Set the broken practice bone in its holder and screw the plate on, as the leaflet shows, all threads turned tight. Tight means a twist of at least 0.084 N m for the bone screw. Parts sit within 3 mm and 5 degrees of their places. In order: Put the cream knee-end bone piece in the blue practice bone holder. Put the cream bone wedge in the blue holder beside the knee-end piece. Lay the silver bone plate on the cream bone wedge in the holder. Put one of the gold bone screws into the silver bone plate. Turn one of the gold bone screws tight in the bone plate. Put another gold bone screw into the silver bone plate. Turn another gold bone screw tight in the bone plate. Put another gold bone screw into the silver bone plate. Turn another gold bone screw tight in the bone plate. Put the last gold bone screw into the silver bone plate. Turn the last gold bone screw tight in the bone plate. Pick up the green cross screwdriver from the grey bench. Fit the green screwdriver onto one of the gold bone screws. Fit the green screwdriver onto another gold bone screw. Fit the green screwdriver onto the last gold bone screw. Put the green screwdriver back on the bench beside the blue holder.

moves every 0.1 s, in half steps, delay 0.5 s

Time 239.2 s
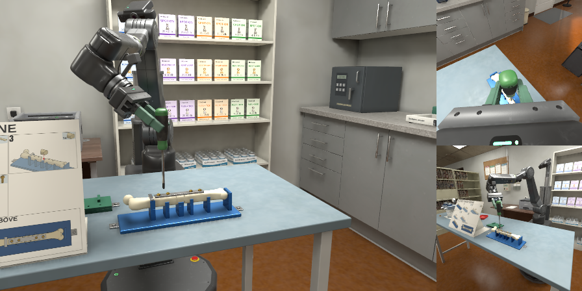C512 R467534454577562487485499401033e435471551

hold
hold
hold
hold
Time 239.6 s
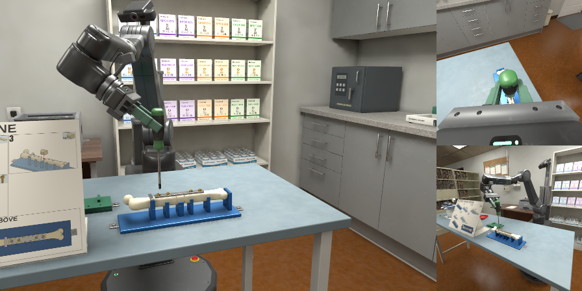C512 R464534454578562506509499400033e433478541

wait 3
R498504502
R496510501500498500500
R496510501
R500506502500498500500
R501504504
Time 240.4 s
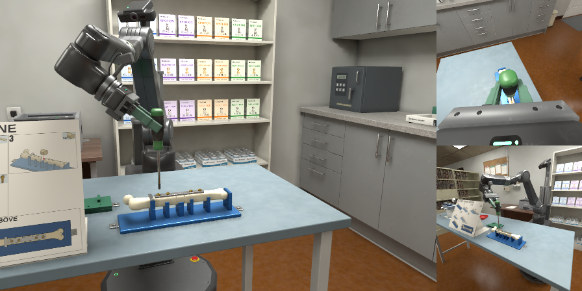C512 R464534454578562508510499401033e433478541

R500506502
R500506502
R503504503
R501502504
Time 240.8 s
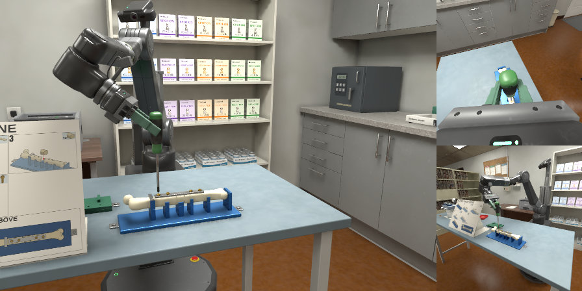C512 R464537454578562509512499401033e433479540

R500502502500502500500
R502502502500512500500
R502502502500524500500
R502502502500530500500
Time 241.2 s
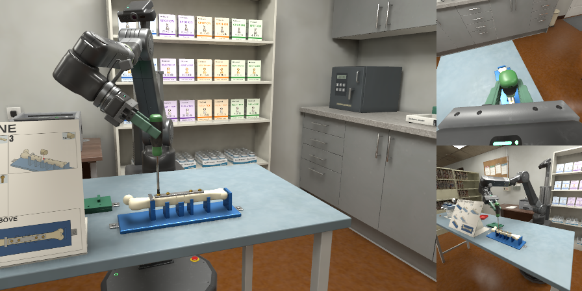C512 R464538454578562509512499401033e433479539

R500502500500532500500
R502502500500534500500
R500502500500534502500
R500502500500534502500
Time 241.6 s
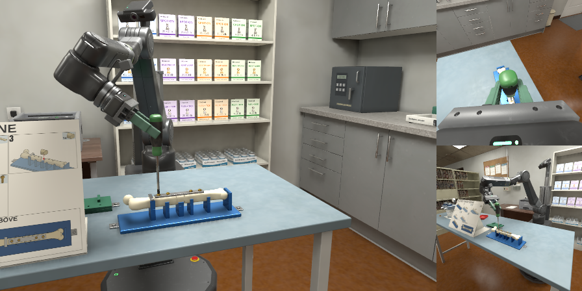C512 R464538454579562501503499400033e433477543

R500502498502534502500
R500502498502534502500
R500502500500534502500
R500502500500532500500
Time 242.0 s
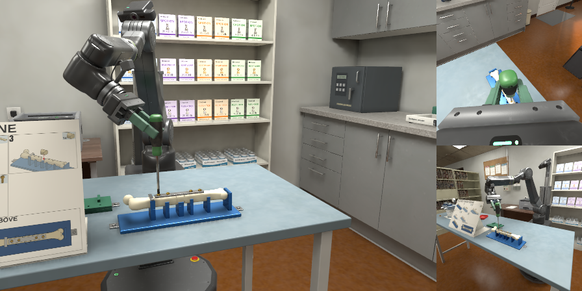C512 R464538453577561482478498402033e434471552

R498502500502526500500
R500502500502516502500
R500502502
R500502502500494500500
